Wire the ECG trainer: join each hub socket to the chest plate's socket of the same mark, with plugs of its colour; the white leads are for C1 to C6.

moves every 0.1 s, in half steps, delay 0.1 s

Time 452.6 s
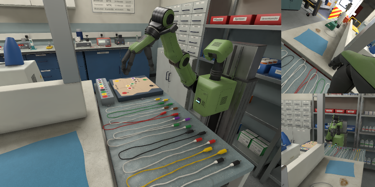C526 R500547395500600500409500458096t515488623i521606624m504606625r487607622e554547450

hold
Rm500498500
Ri498500500m500481499r500489501
Ri496500500m500456485r500458494
Ri495500500m502446462r502437467
Rm502461457r503451448
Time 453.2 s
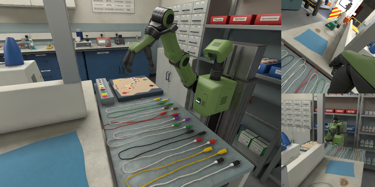C526 R500547395500600500409500458085t515488623i518605624m504571616r487575619e554547450

Ri498500500m502484470r502480459
Rr501497480
Rm500499494r500499493
Rm500500496r500500495
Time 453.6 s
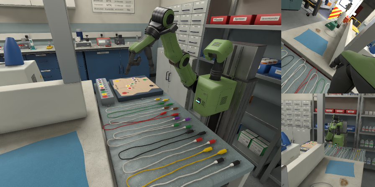C526 R500547395500600500409500458072t515488623i515605624m506544578r490540570e554547450

R500496500m500500497
R500486500e500486500
R500472500e500472500
R500458500e500458500
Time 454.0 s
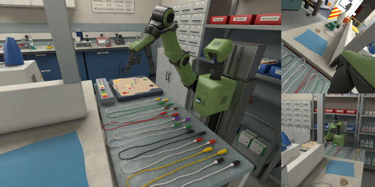C526 R500545395500600500409500458072t515488623i515606624m506544574r490540566e554546450

R499448498e503452501
R499442498e505448503
R499444498e503450503
R499450498e500454500
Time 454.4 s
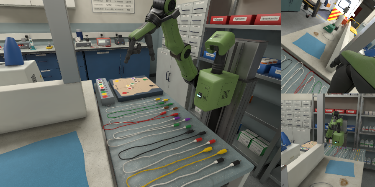C526 R500535395499600500409499458072t515488623i515606624m506544574r490540566e554536451

R497452499e500454500
R497452499e500454500
R499450498e503454501
R499452498e500454500
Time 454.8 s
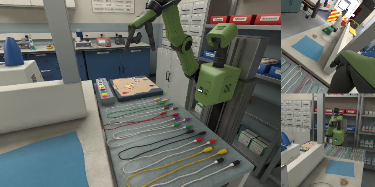C526 R500524396499600499409499458072t515488623i515606624m506544574r490540566e554526451

R499452496e500454500
R497452499e500454500
R499458498e499456498
R499470498e497466497
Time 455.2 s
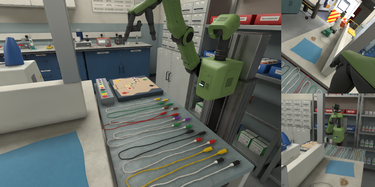C526 R500514396499600500409499458072t515488623i515606624m506544574r490540566e554516451

hold
hold
hold
R501498502
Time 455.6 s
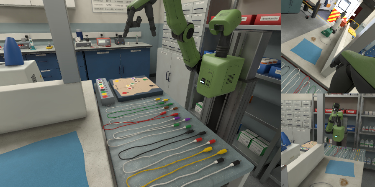C526 R500512395500600500409500458072t515488623i515606624m506544574r490540566e554512450

hold
R499496503t500502501i500498501
R487474511492498507500t500510502i500490502
R473442526482496516500t500512501i500488501
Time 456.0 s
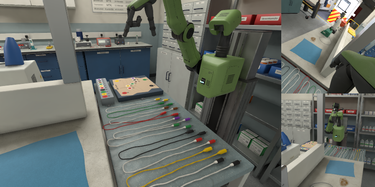C526 R500511396499600500409499458070t515489623i515604624m506544574r490540566e554512450

R461424542478496524500t500513501i500490500
R459420553475496527500i500494498
R460422564476498529500i500491488
R462428571476502529500t500501497i501488482
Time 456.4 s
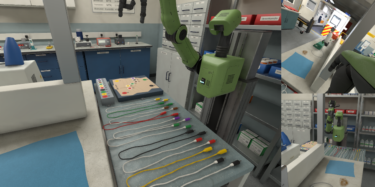C526 R491495404482597483413476457047t515504626i515589625m506544574r490540566e547514454

R465432579476504529500t500505493i501490485
R467438585476506529500t500510485i501491493
R470444590478510528500t501510484i501490499
R473452593480512528500t500510489i501488500
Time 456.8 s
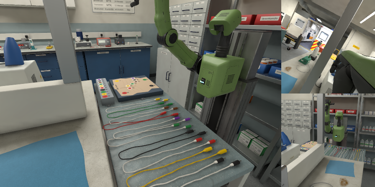C526 R483481420461586468419452467031t516513614i517574608m506544574r490540566e537520460

R478458600480512528500t501510495i501493500
R481464603480514528500t501510498i501495499
R484470606480516528500t501510499i500496500
R487476607481518527500i500497500
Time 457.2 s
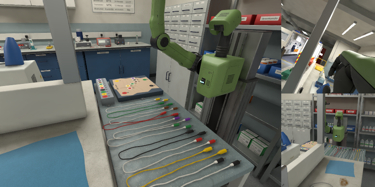C526 R478472441441571461429432483014t517525606i518564608m506544574r490540566e528526468

R490482606481520527500t500501500i500498499
R497486606481520527500t501505497i502490495m500500498r500500498
R501492605483522525500t500502500i500499500m501500500r500500499
R503494606483522525500t500503499i500498500m500500501
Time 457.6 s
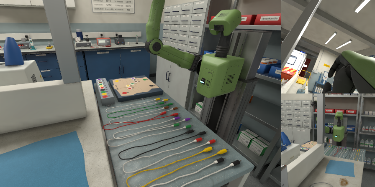C526 R476468461425554461441419500006t517530606i518560606m506544574r490540566e520534478

R508498603483522525500t500500501i499505502r500500501
R512502601485522526500t500500501
R516506600485524526500
R517508598485524526500
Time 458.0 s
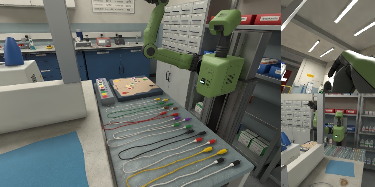C526 R478467485410532471461410521005t517532606i518561607m506544575r490540566e515543490

R520508594485522526500
R523510591486522528500
R526510586487520530500
R527510584489520531500
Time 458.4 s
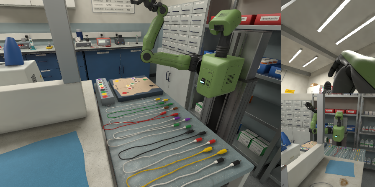C526 R482468505402510484484408535005t517532606i518562607m506544575r490540566e512554506

R527510575493516532500
R525508570496514533500
R516508556503508535500
R509508541509500533500
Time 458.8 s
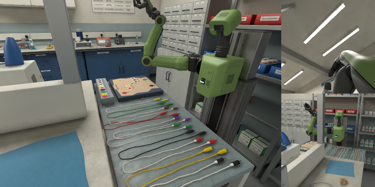C526 R488468521401486495510409540005t517532606i518562607m506544575r490540566e515567528

R499510521518492528500
R489512504523486520500
R479518488529480512500
R474524479531478505500
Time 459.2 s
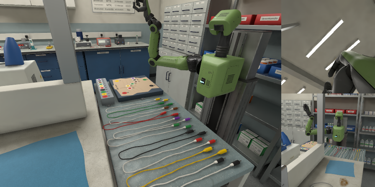C526 R487470525406470485525407528005t517532606i518562607m506544575r490540566e531574556

R472530473531478498500
R471534469529478493500
R472538467530478490500
R474540466530478488500
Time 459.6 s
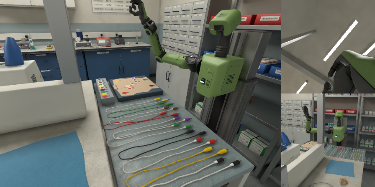C526 R482476519409476467521403513005t517532606i518562607m506544575r490540566e546569570

R478544465529478486500
R480548464529480484500
R483550466530482482500
R485552467530482482500
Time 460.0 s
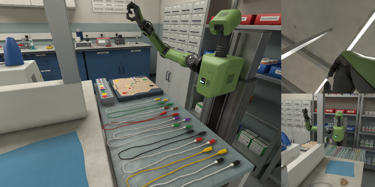C526 R476488510414496448509401492005t517532606i518562607m506544575r490540566e556561576

R489554468528482482500
R489558468527482481500
R492560469527482481500
R496560470527482481500
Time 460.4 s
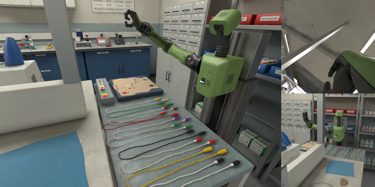C526 R474501503423519439498404472005t517532606i518562607m506544575r490540566e561551577

R500560473527482479500
R501564472529482478500
R504564473529482478500
R508564474527482479500
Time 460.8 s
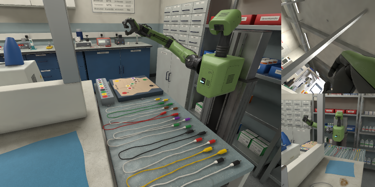C526 R475515497436542436490412453005t517532606i518562607m506544575r490540566e563542576

R512564477527482479500
R512564479527482479500
R515564480527482479500
R517564482525482479500
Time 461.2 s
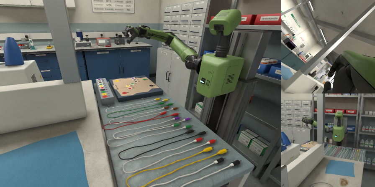C526 R478529492453563439484425436005t517532606i518562607m506544575r490540566e563534573

R520564485524482477500
R523564488524482477500
R528562489526480477500
R530560490525480479500
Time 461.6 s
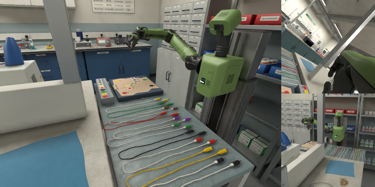C526 R483544490472579446483440421005t517532606i518562607m506544575r490540566e562528569

R531558492524480477500
R532556496522480478500
R522536497516486484500
R510514499
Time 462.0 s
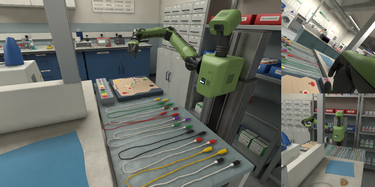C526 R490556489492590457487457411005t517532606i518562607m506544575r490540566e558522564

hold
R500500500
hold
B498500505
B493500516
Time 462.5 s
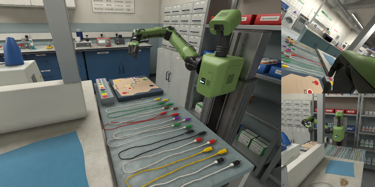C526 R491557489494591459487458410005t517532606i518562607m506544575r490540566e558521563

B486500530
B480499543
R504498499 B475499554
B471498563
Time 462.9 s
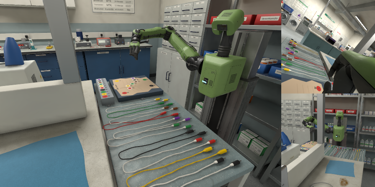C526 R494557480497591458494458409005t517532606i518562607m506544575r490540566e555521559

R501500497 B468498570
B465498575
B464497577
B464497579
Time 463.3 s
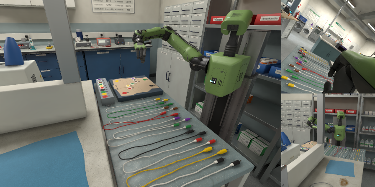C526 R506557460505591459512458410005t517532606i518562607m506544575r490540566e551521550

B465497575
B467498568
B471498562
B475498554
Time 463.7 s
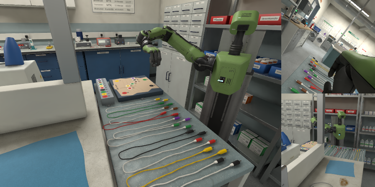C526 R524557440514591461532458415005t517532606i518562607m506544575r490540566e548521538

B480499543
B486499529
R499498503 B493499517
R496500501
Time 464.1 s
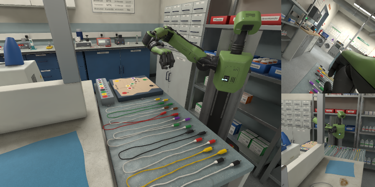C526 R537557431519591463543458420005t517532606i518562607m506544575r490540566e547521530

hold
hold
hold
R484526501510502499500
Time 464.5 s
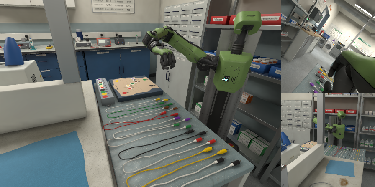C526 R537557430520591463544458420005t517532606i518562607m506544575r490540566e547521530

R465554501522502495500
R452576501530504494500
R451584503532506496500
R451586503535506497500e485500433
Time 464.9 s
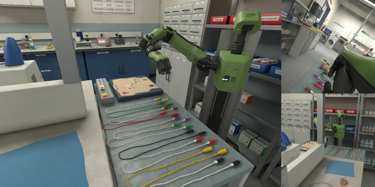C526 R532567431522594475542467415005t517532606i518562607m506544575r490540566e545521523

R453586503533506498500
R458586501532506500500
R465590501530504503500
R475574500524504503500
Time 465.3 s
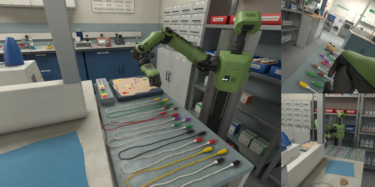C526 R522585433524597497537488408005t517532606i518562607m506544575r490540566e542522509

R485558499516502503500
R494532500
hold
hold
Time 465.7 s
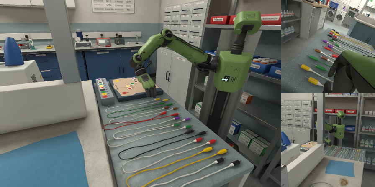C526 R518598434522597509536500407005t517532606i518562607m506544575r490540566e540525501

hold
hold
R510514499499492503500
R520526502496482506500
R521532501496480508500
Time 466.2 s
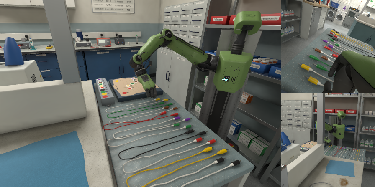C526 R519599434521597509538500407005t517532606i518562607m506544575r490540566e540525500

R515528501498484507500
R506524500499492504500
R503518501499498503500
R501510502
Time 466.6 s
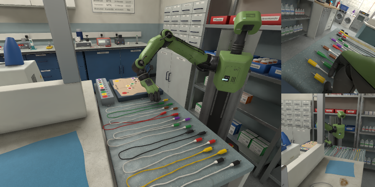C526 R522605434516598509548500412005t517532606i518562607m506544575r490540566e540526499

R500504500
hold
hold
Ri500500501
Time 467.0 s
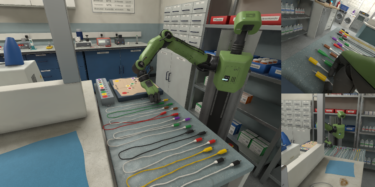C526 R522606434516598508548500412005t517532606i518562607m506544575r490540566e539526499

hold
R500502500
R500504500
hold
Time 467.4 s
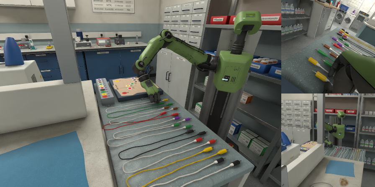C526 R522606434516598508548500412005t517532606i518561608m506544575r490540566e539526499

hold
Ri499501501
R500504500
R500506500
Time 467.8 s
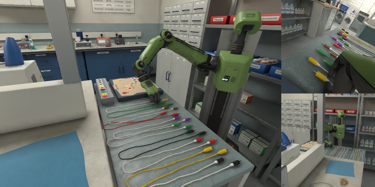C526 R522606434516598508548500412005t517532606i518561608m506544575r490540566e539526499

hold
hold
Rt500505500i500495500
hold
Ri501495500
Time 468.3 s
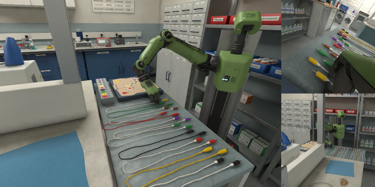C526 R522606434515598508548500412004t517533606i518561608m506544575r490540566e539526499

Ri501495500
Ri501495500
Rt500497500i499500500
Rt500503498i500495498m500500499r500500499
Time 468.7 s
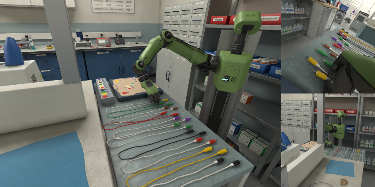C526 R522607434515598508548500412000t518537606i519556608m506544574r490540566e539526499

Rt501509495i502490495m500500497r500500497
Rt502513493i503487493
Rt502512493m500500497r500500497
Rt502513493m500500497r500500497
